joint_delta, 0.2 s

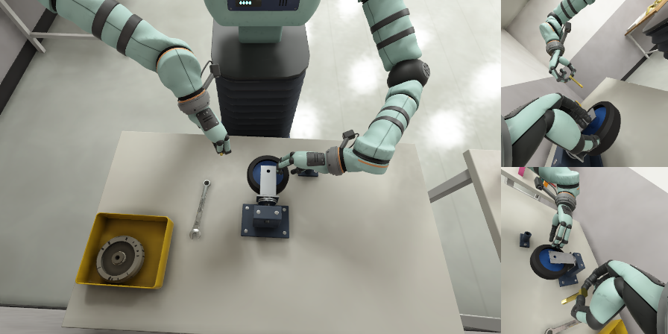R joints 114 64 -114 123 69 -41 79, 468 -112 185, 0 0 -100, 83 55 0, 3, tips 15 27 90, 16 48 92, 6 38 53. L joints 50 37 -37 83 128 -78 -40, 496 56 114, -5 -39 -92, 4 92 -39, 23, tips 13 -20 105, 18 -56 105, 3 -56 106. Torso joints 255. Base. Camera 779 -48 720, -43 1 -90, 2 100 1

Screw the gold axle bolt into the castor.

R500500500500500500500497t500505498i501494497m500500500 L505506501509504499511499t500499500i500499500m500499500 B500500500
